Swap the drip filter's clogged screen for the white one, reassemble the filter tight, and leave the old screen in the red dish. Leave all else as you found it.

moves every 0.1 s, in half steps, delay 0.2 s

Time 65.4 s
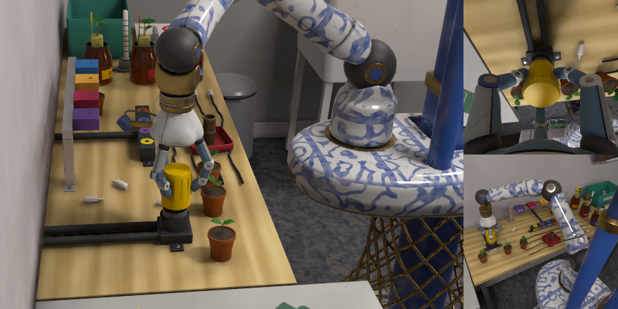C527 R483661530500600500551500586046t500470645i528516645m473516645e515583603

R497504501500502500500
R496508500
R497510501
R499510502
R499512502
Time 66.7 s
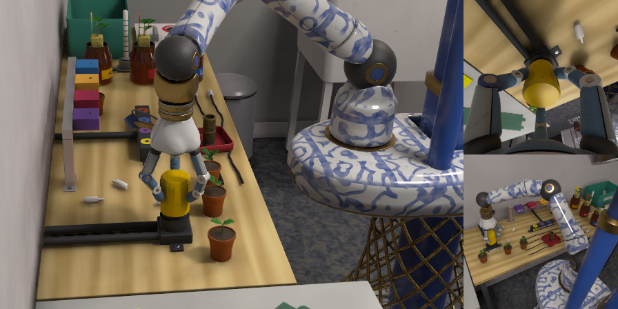C527 R482665530500600500589500546046t500470645i527516645m473516645e516582601

R500502500500618500500
R500504500500618500500
R500504500500618500500
R500504500500618500500t500529486m537479477
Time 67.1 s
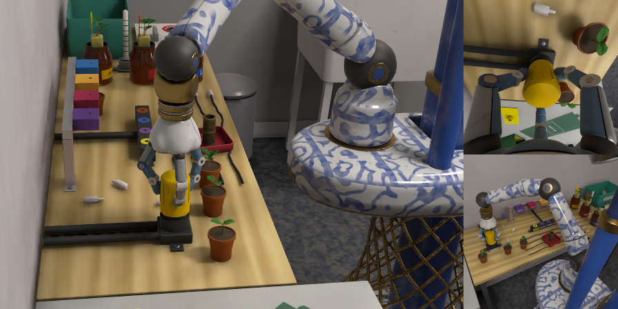C527 R482665530500600500593500464046t500471645i527516645m473516645e520578597

R498504499500616500500
R498504499500618500500
R498504499500618500500
R498504499500618500500
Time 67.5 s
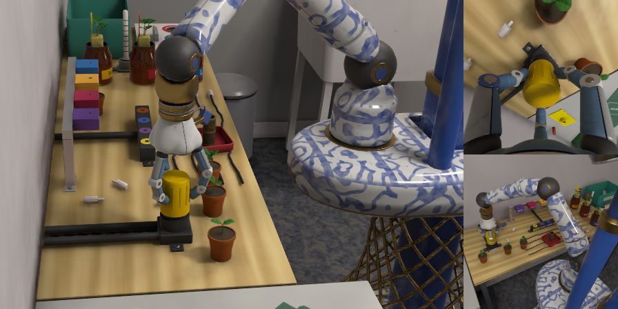C527 R483665530500600500536500407046t500470645i528516645m473516645e525574593

R498504499500618500500
R497504498500618500500e513496482
R497504498500616500500
R497504498500618500500
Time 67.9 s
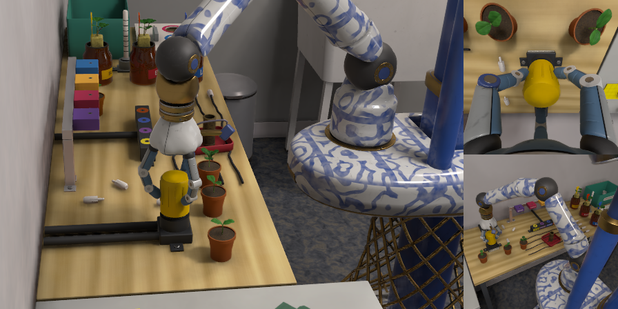C527 R483665530500600500455500411046t500470645i528516645m473516645e529572589

R497504498500618500500
R497504498499618502500
R496504500499618502500
R496504500500618500500
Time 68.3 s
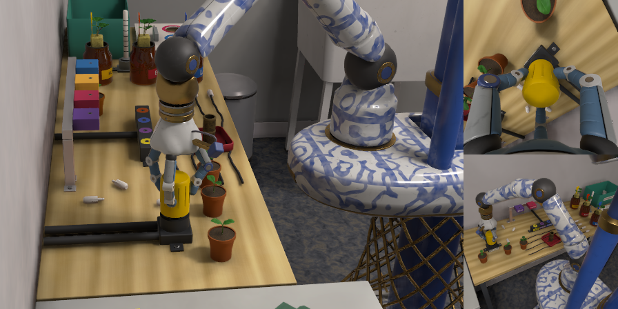C527 R483665530500600500403500474046t500470645i527515645m473515645e533571585

R496504500500618500500
R496504500500618500500i461481476
R496504500499618502500
R496504500500618500500
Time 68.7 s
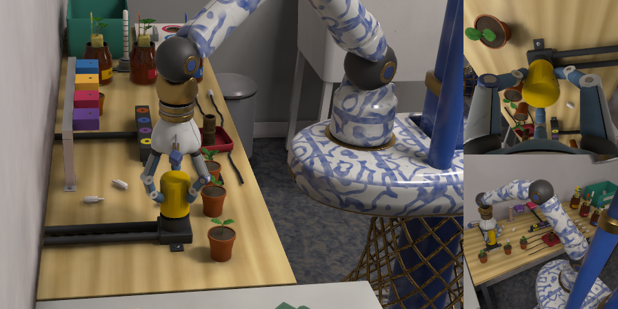C527 R483665530500600500416500554046t500470645i527516645m473515645e537570580

R497504501500616500500
R497504501500618500500
R497504501502618501500i463479476m538481477
R497504501502618501500
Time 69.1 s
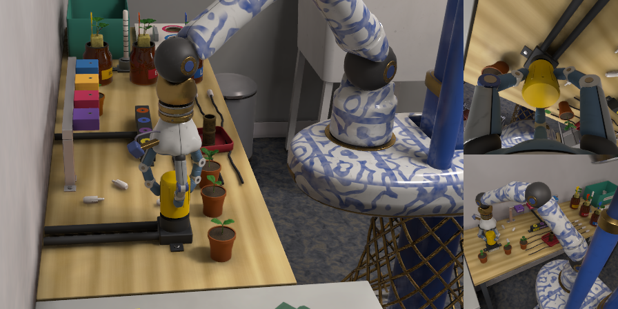C527 R483665530501600500484500599046t500470645i526517645m472515645e540570576

R497504501500610500500e511504486
R497504501499570502500
hold
R497504501500506500500t500528487i463480477
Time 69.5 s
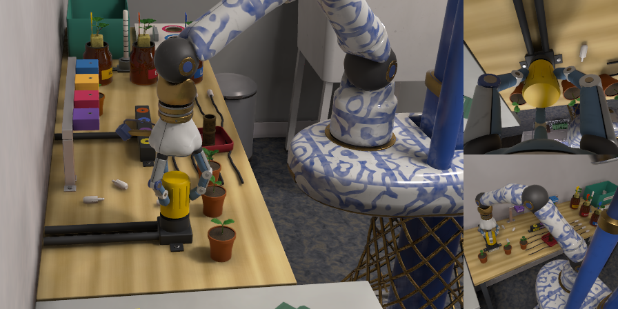C527 R483665530501600500559500581046t500470645i527516645m472515645e543571572

hold
hold
R498500499502504501500t500522491i471484485m530485485
R498498499502508501500t500508498i489494497m511495497
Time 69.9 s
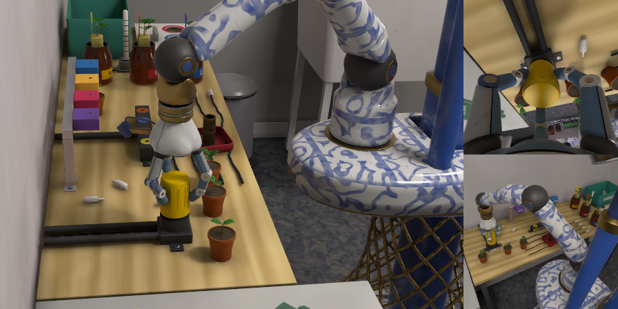C527 R483665530501600500563500577046t500470645i527516645m472515645e544571572

R498498499500508500500t500499500i500500501m500500501
R500500500t500499500i501500500m499500500
R500500500499494502500t500498500i501500500m499500500
R500500500499480502500t500498499i501501499m499500499
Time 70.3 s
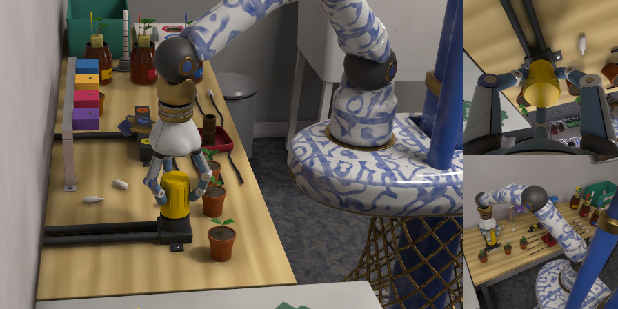C527 R483665529501600500567499575049t500469645i529517646m471517646e544571571

R500500500500444500500t500497500i502501500m498501500
R500500500500410500500i502501499
R500500500500392500500i501501500
R500498500500390500500t500497500i502501500m498501500
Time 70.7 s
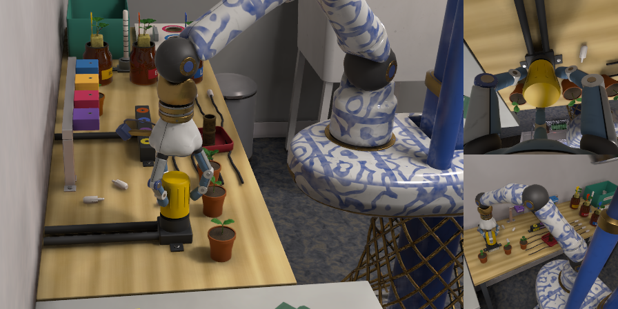C527 R483665529500600500544500590054t500466645i530518646m469517646e543571572

R500498500500390500500t500497501
R499498502500388500500t500497501i502500501m498501501
R499500502500388500500t500498501i502500501
R500500500500390500500
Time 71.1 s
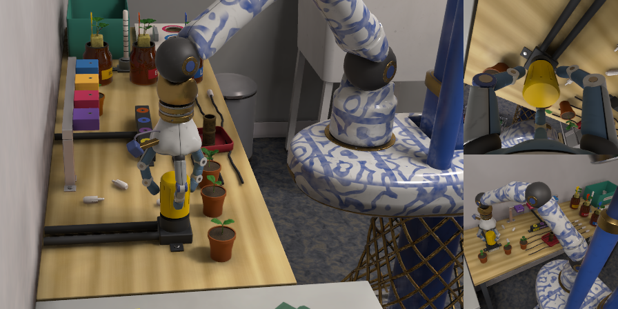C527 R483665529500600500467500594059t500463646i532519646m467518646e540570576

R500500500501390498500m500501500
R500498500501390498500
R500498500500390500500
R500500500500390500500
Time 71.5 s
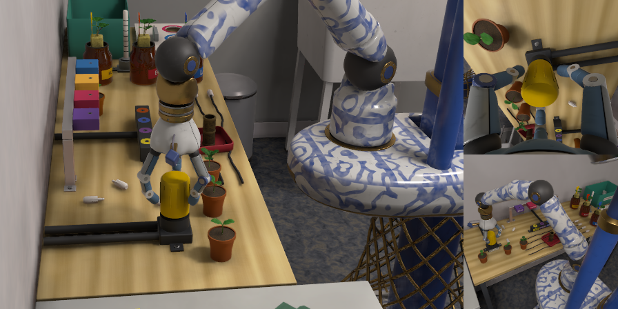C527 R483665530500600501409500541061t500462646i534519647m466519647e537570580

R500500500500388500500
R500500500500390500500
R502498501500390500500
R500498500500388500500
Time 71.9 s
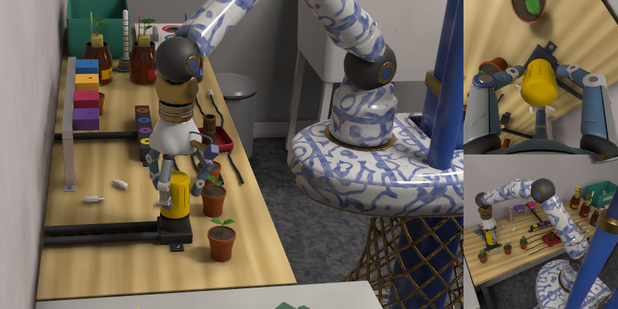C527 R482665530499600500407500464061t500462646i534519647m467520647e534571584

R500500500500388500500e475510525
R499500502500390500500
R499500502500390500500
R500498500500390500500
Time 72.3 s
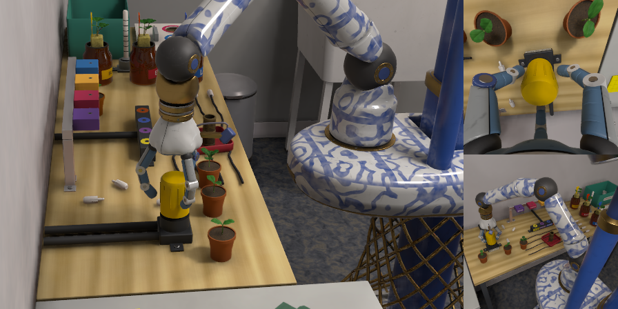C527 R483665530499600500461500408061t500462646i534519647m467520647e530572588

R501498498500390500500
R502500501500390500500
R500500500500388500500
R500498500500390500500
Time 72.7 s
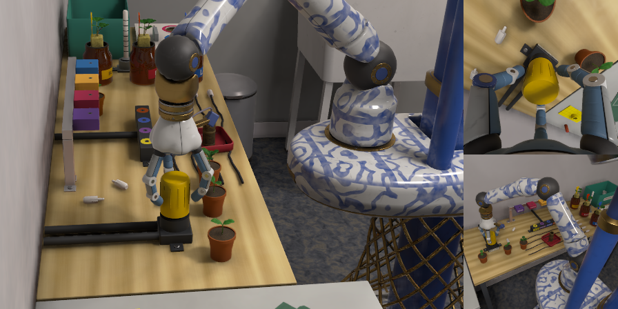C527 R483665530500600500539500408061t500462646i534519647m467520647e526574593

R500500500500390500500
R500500500500388500500
R500500500500388500500
R502498501499390502500
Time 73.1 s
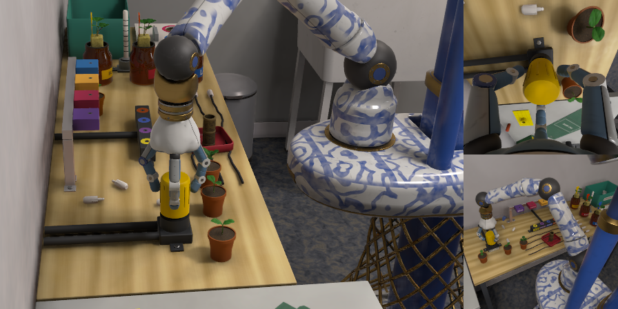C527 R482665530500600500593500464061t500462646i534519647m467520647e521577596

R502500501499390502500
R502498501500390500500e476522520
R500500500500390500500
R497500501500398500500
